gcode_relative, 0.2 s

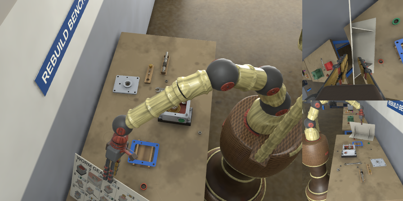R 494 641 276, -1 50 -87, 1 -87 -50, 36. Base. Camera 112 830 1465, 32 -43 -85, -84 -55 -4

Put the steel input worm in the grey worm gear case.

G91 G1 X-1.4 Y-0.9 Z-0.2
